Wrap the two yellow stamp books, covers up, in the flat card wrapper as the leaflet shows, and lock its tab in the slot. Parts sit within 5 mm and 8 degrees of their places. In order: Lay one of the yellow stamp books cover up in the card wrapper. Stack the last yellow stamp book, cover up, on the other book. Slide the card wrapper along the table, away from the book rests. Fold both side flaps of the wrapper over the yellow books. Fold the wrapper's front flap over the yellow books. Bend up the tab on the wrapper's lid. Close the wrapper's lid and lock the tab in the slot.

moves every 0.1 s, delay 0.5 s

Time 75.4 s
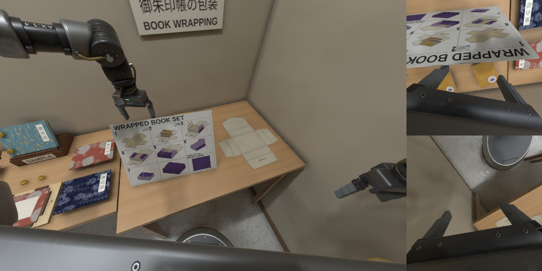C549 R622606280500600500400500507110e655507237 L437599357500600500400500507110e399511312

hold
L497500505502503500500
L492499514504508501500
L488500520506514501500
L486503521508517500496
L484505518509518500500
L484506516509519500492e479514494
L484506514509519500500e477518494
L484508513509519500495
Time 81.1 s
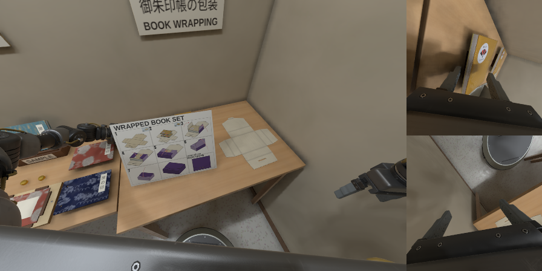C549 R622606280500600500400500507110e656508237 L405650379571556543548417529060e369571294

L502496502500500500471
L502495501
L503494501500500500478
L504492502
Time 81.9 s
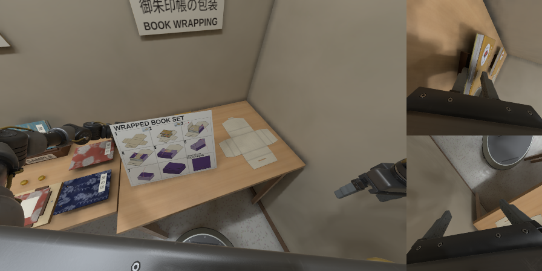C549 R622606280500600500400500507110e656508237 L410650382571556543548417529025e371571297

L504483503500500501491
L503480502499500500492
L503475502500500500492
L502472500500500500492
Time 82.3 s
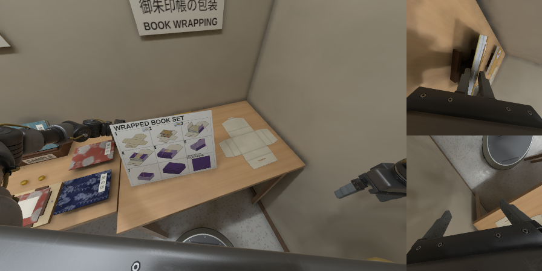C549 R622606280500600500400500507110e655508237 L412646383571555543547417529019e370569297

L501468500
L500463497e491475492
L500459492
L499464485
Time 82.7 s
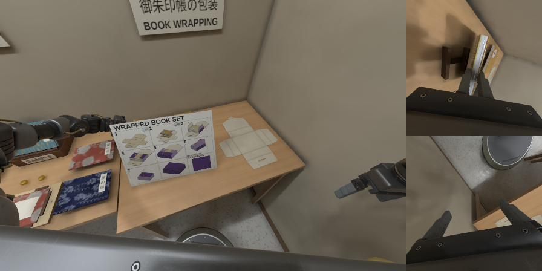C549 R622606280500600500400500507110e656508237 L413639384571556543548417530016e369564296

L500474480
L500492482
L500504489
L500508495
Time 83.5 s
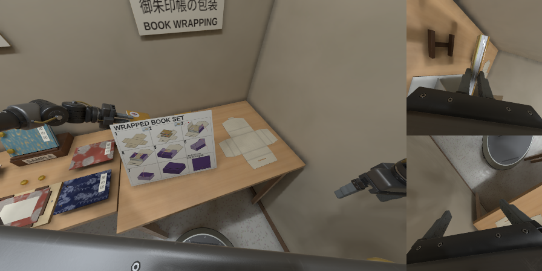C549 R622606280500600500400500507110e655507237 L413618377570557543548418529016e361550287

hold
B500500497
B500500490
B500500478
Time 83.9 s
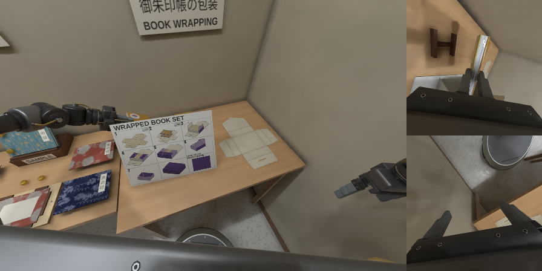C549 R622606280500600500400500507110e656507237 L413620376571556543548417529016e361551286

R501500499 L502499500 B500500466
B500500456
L503499501 B500500447
R501500499 B500500439
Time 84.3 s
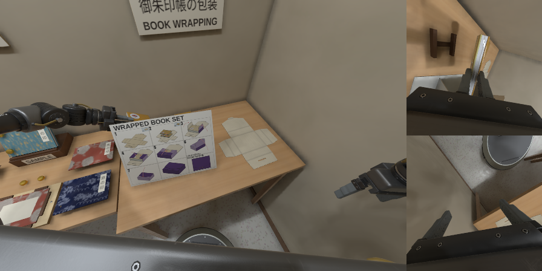C549 R622606280500600500400500507110e656507237 L413620376571556543548417529016e361551286

R501500498 B500500431
B500500426
L501498500 B500500424
B500500421
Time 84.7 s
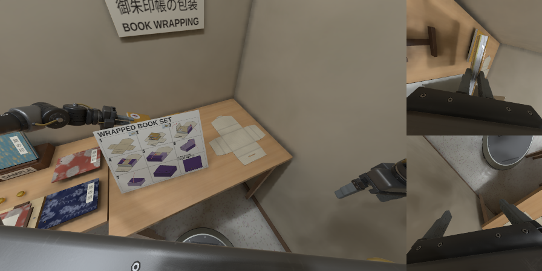C549 R622606280500600500400500507110e655507240 L414620376571556543548417529016e359551284

B500500421
L500499499501500499500 B500500421
B500500427
B500500431
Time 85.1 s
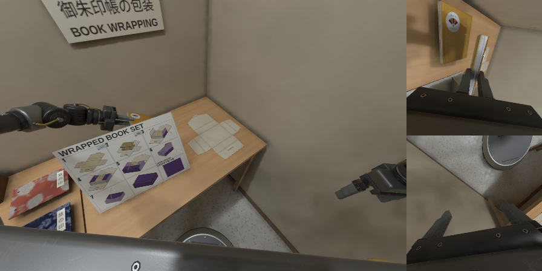C549 R623606279500600500400500507110e655508241 L414620376571556543548417529016e359551282

B500500436
B500500445
L499500499 B500500453
R499499500 L498500499 B500500463
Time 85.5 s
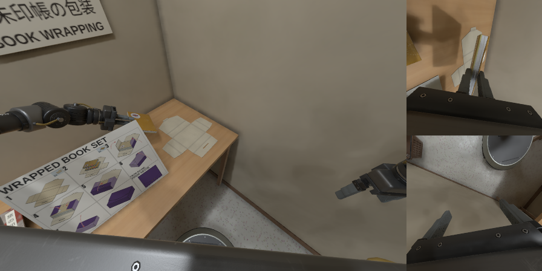C549 R623606279500600500400500507110e655508240 L414620376571556543548417529016e359551283

B500500474
R499500501 B500500486
R499500501 L498499499
hold
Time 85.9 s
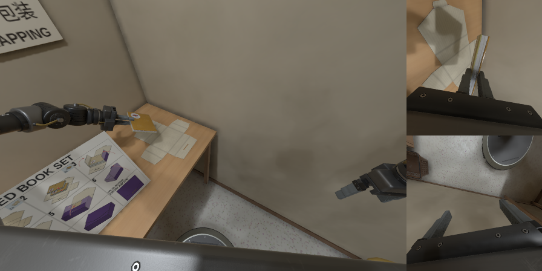C549 R623606279500600500400500507110e655508239 L414620376571556543548417529016e359551284

hold
hold
hold
L503497504498493500500
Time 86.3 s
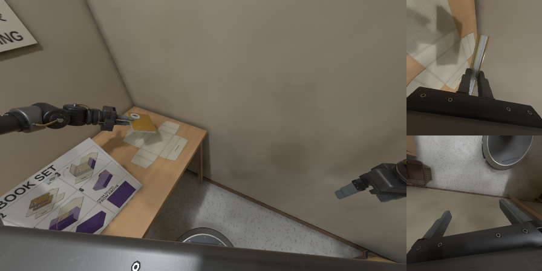C549 R622606280500600500400500507110e655508237 L414620376571556543548417529016e360551286

L506495508496485501500
L510495512494481502500
L512496513493481502500
L514497514493481502500
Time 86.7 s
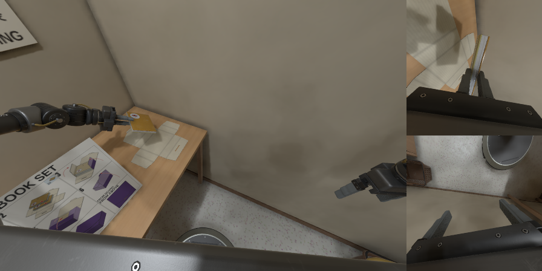C549 R622606280500600500400500507110e656508237 L413620376571556543548417529016e361551286

L514498514494481503500
L513499512494481504500
L512500510495481504500
L511500508496480503500e514490518
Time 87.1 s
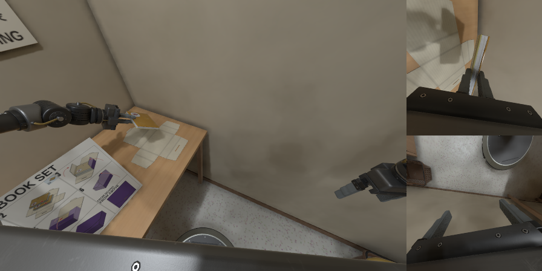C549 R622606280500600500400500507110e656508237 L416619380561560552542420543016e360550286

L510500507497480503500e516490520
L510500505498480503500
L509501503498480503500
L508501502499480502500
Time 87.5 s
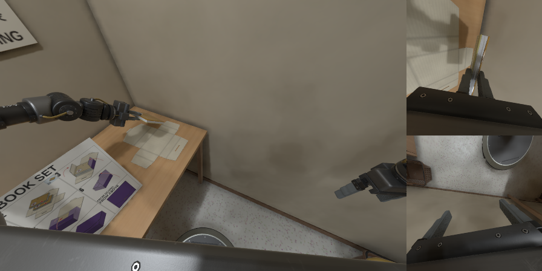C549 R622606280500600500400500507110e656507237 L421619385542568560532427560016e364548290

L507500501500480501500
L507500500500480501500
L508500499500480500500
L508500498501479500500
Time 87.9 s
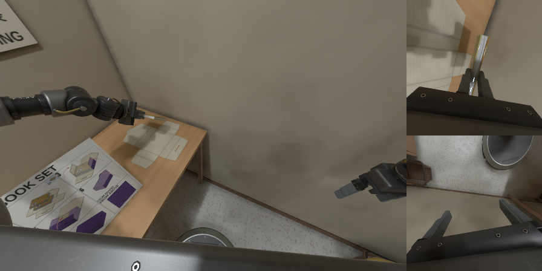C549 R622606280500600500400500507110e656508237 L425619387522572566517430570016e369545298

L508501496501479500500e536494527
L508501494501479500500
L507500493501479500500
L508499492501479500500
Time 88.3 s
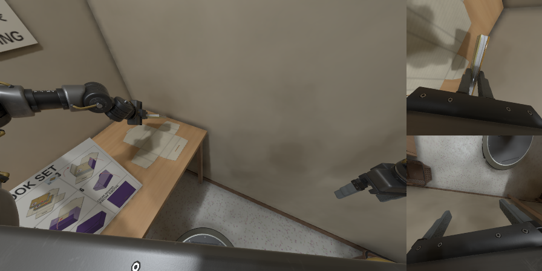C549 R622606280500600500400500507110e656508237 L428620388502572569499431572016e377543306

L508500491500479500500e548491522
L509501489500479500500e555485521
L508500489500479501500e556482517
L509501488500479501500e559483514
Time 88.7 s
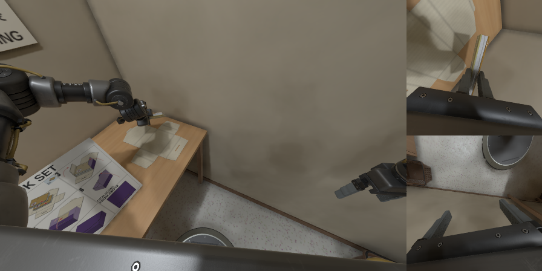C549 R622606280500600500400500507110e656507237 L431620386482572568479430568016e390541316

L508502487500479501500e556486510
L508503487500479501500e555489507
L508505487499479501500e551493504
L508509487499479501500e549498502
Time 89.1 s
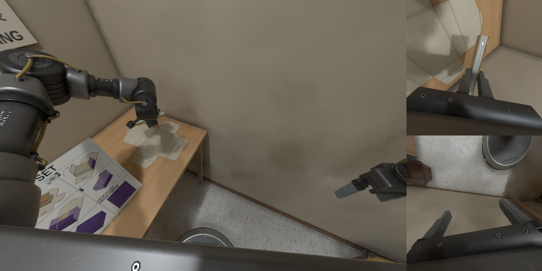C549 R622606280500600500400500507110e656507237 L434620383465571561461430559016e408538325

L508513487500479501500e548504501
L507517489500482500500e541511501
L506520492500485500500e530518501
L503517496500490500500
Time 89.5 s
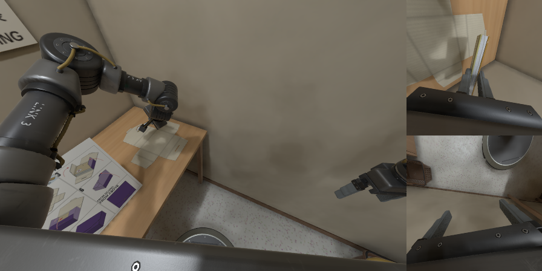C549 R622606280500600500400500507110e655507237 L438621378448571548446429546016e430532329

L501513498
L499505499500498500500
L500502499
L500499500500500501500
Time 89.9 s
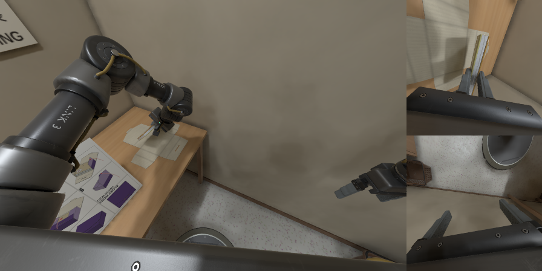C549 R622606280500600500400500507110e655507237 L440627374437571532436429531016e448534330

hold
hold
L498504500
L497509500
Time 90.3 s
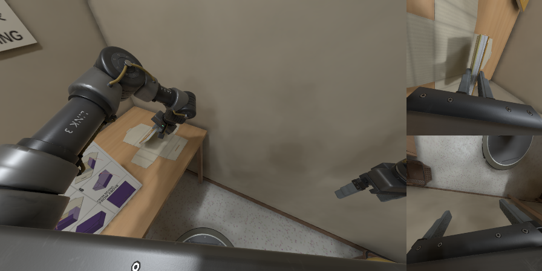C549 R622605280500600500400500507110e656507237 L441631373435571527434430526016e452539330

L496513501
L496514502
L496513502
L497510501
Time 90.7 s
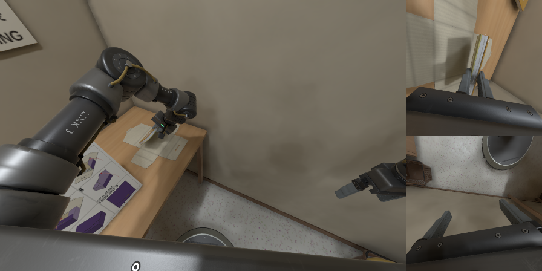C549 R622606280500600500400500507110e655507237 L441631373435571527435429527016e453539330

L498506501
L498504500500500500540
L499502500500500500540
L500500500500500500540
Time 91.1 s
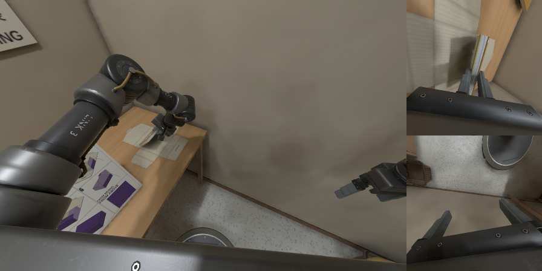C549 R622606280500600500400500507110e655507237 L440636373435571527435429527016e452543331

L500499500500500500540
L500500500500500500528
hold
L500500500
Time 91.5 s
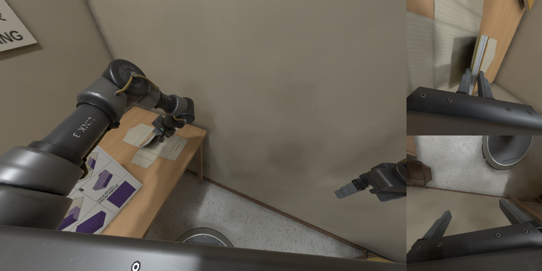C549 R622606280500600500400500507110e655507237 L439639374435571527435429527016e452546331

hold
L500500500
L503504498
L507509496
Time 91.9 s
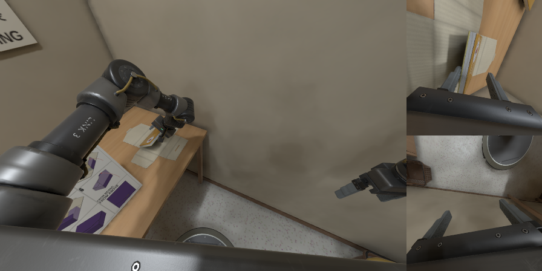C549 R622606280500600500400500507110e655507237 L439639374435571527435429527058e452546331

L511515495
L512518495
L511520496
L509520496
L506516497
L504512498e507509498
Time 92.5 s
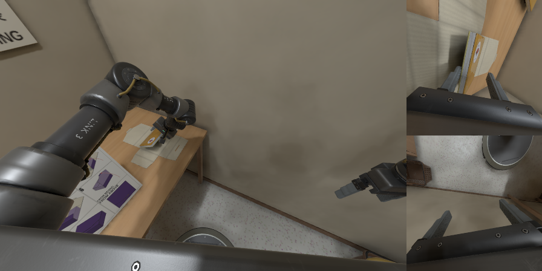C549 R622606280500600500400500507110e655507237 L440641373435571527435429527058e453547331

L504506498e507502498
L506502497
L506498497
L506494497
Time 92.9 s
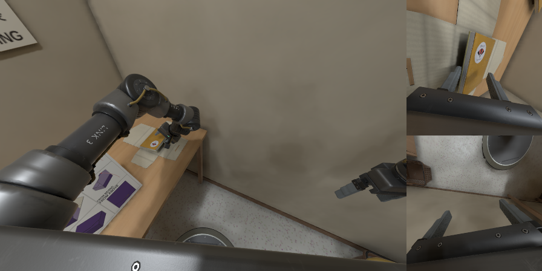C549 R622606280500600500400500507110e655507237 L444649371435571527435429527058e458554330

L505486498
L503476499500501500500
L495463502501505499500
L486453506502510497500
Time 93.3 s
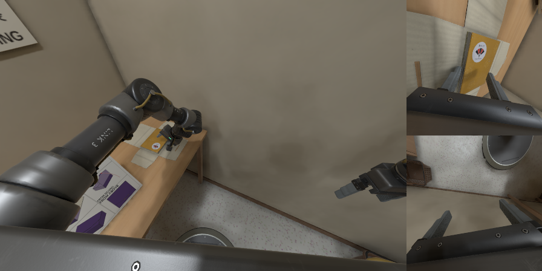C549 R622606280500600500400500507110e655508237 L447651371435571527435429527058e460557330

L475453511503515495500
L468460514503518494500e442448496
L465469515504519493500e430461492
L463473515504520493500e413477487
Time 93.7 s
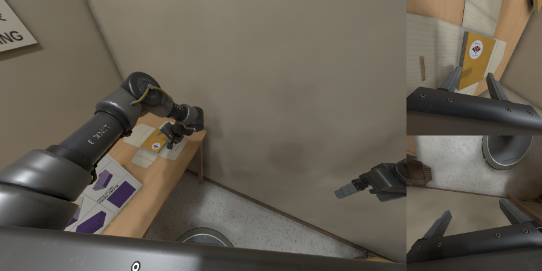C549 R622606280500600500400500507110e655508237 L448645370435571528435429528058e461553330

L463477515505519492500e400495480
L461479516506519492500e393508469
L460481516506519493500e394520458
L458481517506519493500e401524448
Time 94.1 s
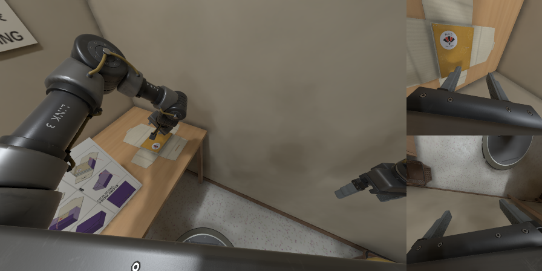C549 R622606280500600500400500507110e656508237 L439628375447573543437432538058e443533330

L456480517507519493500e415519442
L456479517508519494500
L455479514509519495500
L453482509510519495500
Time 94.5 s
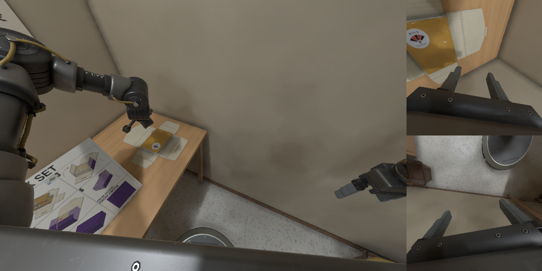C549 R622606280500600500400500507110e656508237 L424619380468574559442435550058e407528322

L452490499513518495500
L453499487515516495500
L456509475516514495500
L459515468517513494500
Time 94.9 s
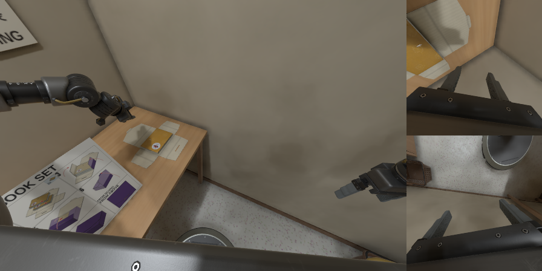C549 R622606280500600500400500507110e656508237 L407611387490570571450435557058e374536301

L462519464517513494500
L462520462516512495500
L462520459515512496500
L463520458513511498500
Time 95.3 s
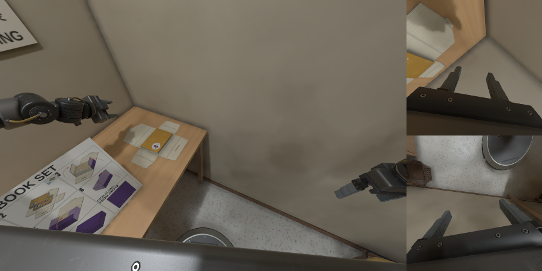C549 R622606280500600500400500507110e656508237 L389608385511556582459428556058e356545278

L463519456512511500500
L464518455511510502500
L465516453508509504500e501511498
L467514452506507507500e501511496
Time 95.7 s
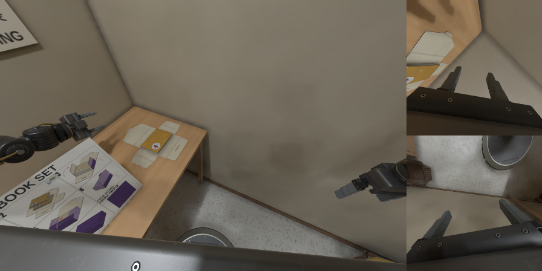C549 R622606280500600500400500507110e656508237 L374615371529536589462419545058e349554258

L467512450503506511500
L467510449500505514500
L469508450497504517500e497488477
Re500499502 L471509452495503519500e496480474
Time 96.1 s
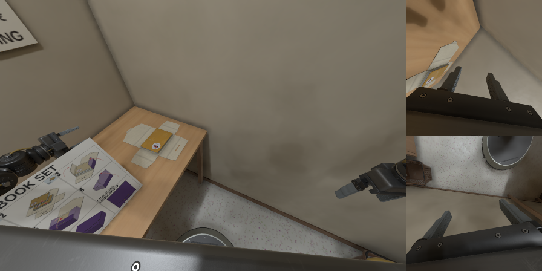C549 R622606280500600500400500507110e656508237 L359622353541523588469413537058e348558253

L474511457493503519500
L476516460491503519500
L481521468491503518500
L488528478492503515500
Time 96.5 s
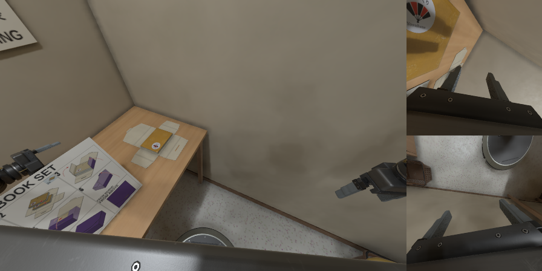C549 R622605280500600500400500507110e656507237 L346626333544528586486408537058e348559248

L494527488494503510500
L497522496497503505500
L500516501
L501512502
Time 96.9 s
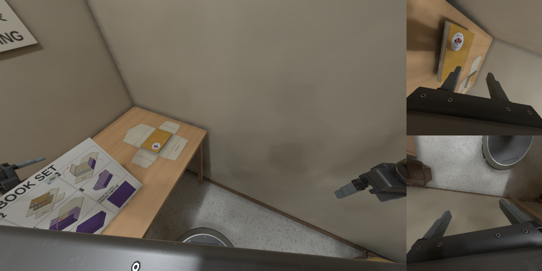C549 R622606280500600500400500507110e655507237 L336631317538546581511412545058e347552239

L501506502
hold
hold
hold
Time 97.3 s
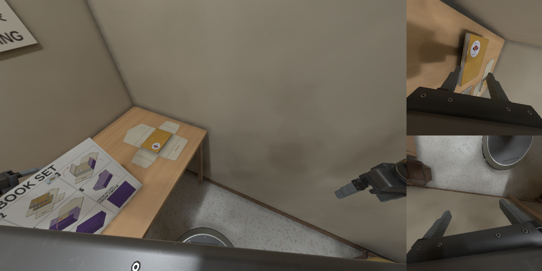C549 R622606280500600500400500507110e655507237 L333641312535556576523417550058e347552239

R501501501502492500497 L502505503
R502502502504485500494e502502491 L504510507
R503503503506481500500e499496489 L506514511
R504503503506480500497e498494488 L506514512
R503503503506480500500e501501487 L506513512
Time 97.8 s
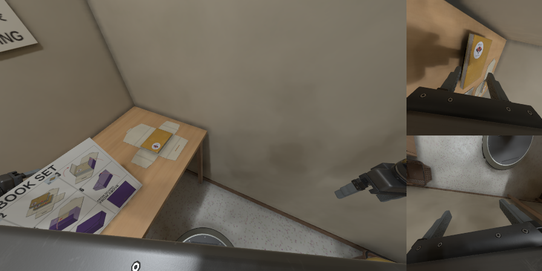C549 R622606280500600500400500507110e655507237 L334643313535556576523417550058e347555242

R503504503506480501496 L506510512
R503504503506480501500 L505505511
R503504503506480500497 L505502510
R503503502506480500500 L504500508
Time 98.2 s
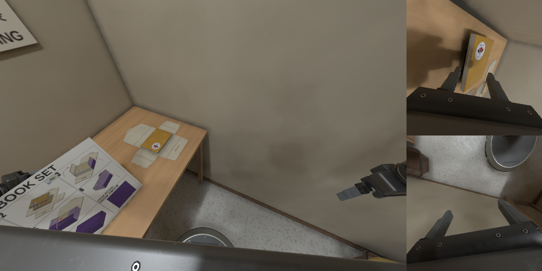C549 R623606281500600504400500491104e656508234 L335646315535555576523417550058e347558244

R502503502506480500497 L503501506500500500486
R502503503506480500500 L501499504
R502503503505481500497 L501497502499500500473
R503503502505481500500 L501495502
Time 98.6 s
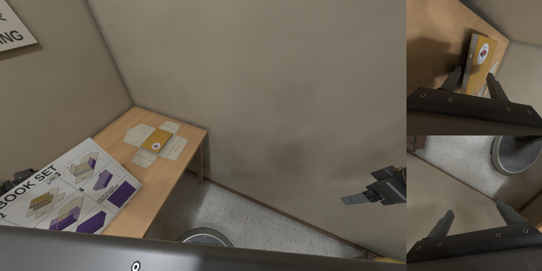C549 R624608282496599512407501464097e658511228 L337650320535556575523417550058e348561248

R503503502506480500497 L502493503500500500482
R503503502506480500500 L502492504
R502503502506480500497 L502491504500500500490
R502503502506480500500 L502489505
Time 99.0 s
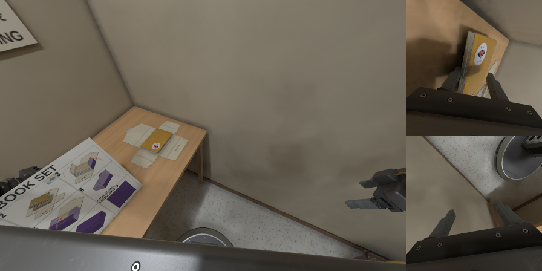C549 R625609283492598519420505440091e660517222 L339651323535555576523417550053e348561248

R502503502506480500497 L502487505500500500490
R502503502505480500500 L502485505500500500490
R502503502505480500497 L502482504499500500491
R501502502506480501500 L502480503499500501492
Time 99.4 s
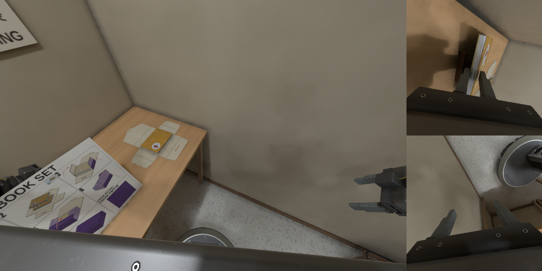C549 R626610284486596523438510422085e660519217 L339648324535556575523417551022e348559247

R501502502506481500496 L502476502500500500492
R500503502506481500500 L501472501500500500492
R499503502506481500500 L501469502
R498503503507480499500 L506462508498496499500
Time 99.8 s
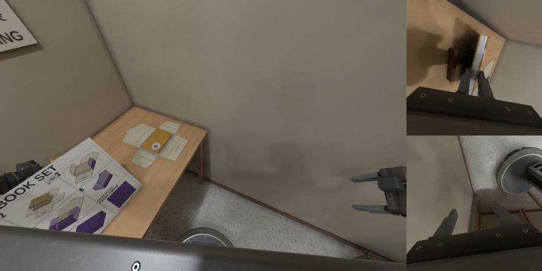C549 R627612284479594525462516409079e660520213 L340643326535555576523417550017e347555244

R497503503507481499494 L513457515496491497500e502479478
R496503505507481499500 L523460524492487496500e502484485
R495504505507481499497 L531468532490486495500e501494499
R494504506508481498500 L538478538488485495500e499504514
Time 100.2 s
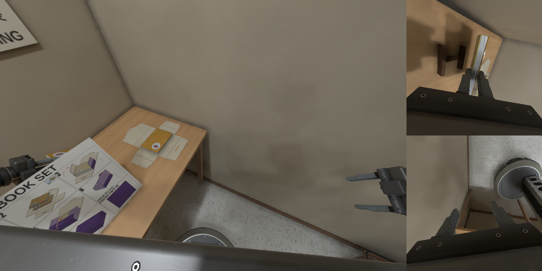C549 R627613285472592526487523404072e660521212 L341635327535556575523417551016e347549238

R493503507508482498497 L540485540488486496500
R491502507508482497500 L540488540489485497500
R490503506508482497500 L541492537490485498500
R489503507509482497500 L543492536492484500500
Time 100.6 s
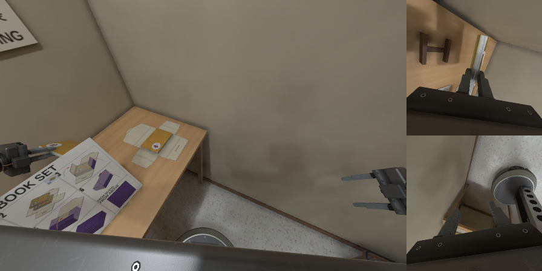C549 R626614287466590527513532406066e661524213 L345620332528560575515420558016e348541231

R488504508509483498500 L544493535493484502500
R487504508509483497500 L547496533495483503500
R485503509510483497500 L549499531497482503500
R484502510510482497500 L549504527498481502500e532518573
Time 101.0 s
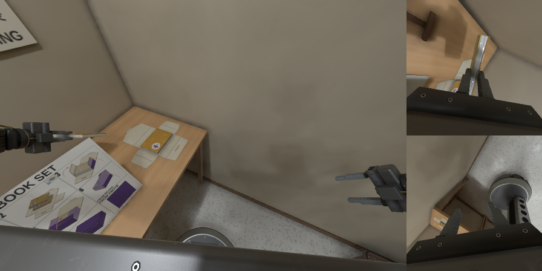C549 R623615289462588527537541417060e662527215 L360613347517571569498430572016e347545239

R483502510510483497500 L549507524497481500500e536506572
R482503510511483496500 L549510521496481497500e542495569
R481503511511483496500 L549512519496481496500e544486564
R480503512512483496500 L548513515495480496500e548473561
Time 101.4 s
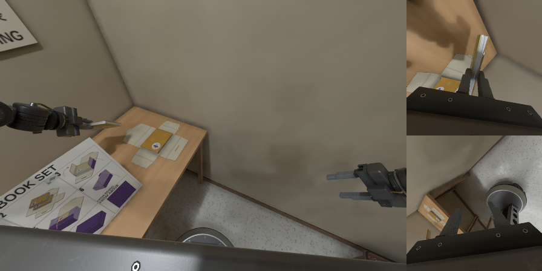C549 R618616292459587528557548433060e664531218 L377610361501577563482438576016e350556262

R478503512512484496500e503523513 L548512512495480497500e556463558
R477503512512484496500 L547508508496480499500e563456554
R476502513512484496500 L546504504497480502500e574454550
R475503514513484496500 L543502500499480506500e582455543
